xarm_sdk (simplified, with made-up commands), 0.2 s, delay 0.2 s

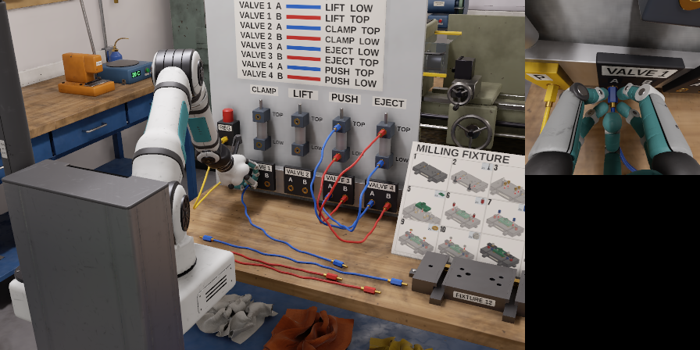R 786 223 62, 72 -7 -69, -56 -65 -52, 24, tips 0 -24 147, 23 -7 147, 9 12 147, 12 -17 93, -14 -5 146. Base. Camera -719 -664 799, 81 45 -38, 47 -88 -3
arm.set_servo_cartesian([785.7, 222.6, 62.5, -143.2, -30.3, -61.5])
arm.set_gripper_position(127)
arm.move_thumb(0.0, -24.1, 146.9)
arm.move_index(23.2, -7.2, 146.7)
arm.move_middle(8.6, 11.7, 146.6)
arm.move_ring(12.3, -17.0, 93.3)
arm.move_little(-13.8, -4.9, 146.2)
base.move(0.0, 0.0, 0.0)

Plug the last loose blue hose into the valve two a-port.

arm.set_servo_cartesian([764.9, 224.2, 89.1, -143.7, -30.6, -60.7])
arm.set_gripper_position(128)
arm.move_thumb(0.0, -24.5, 146.4)
arm.move_index(23.4, -6.8, 146.6)
arm.move_middle(9.2, 11.9, 146.4)
arm.move_ring(12.0, -16.7, 94.0)
arm.move_little(-13.6, -4.7, 146.2)
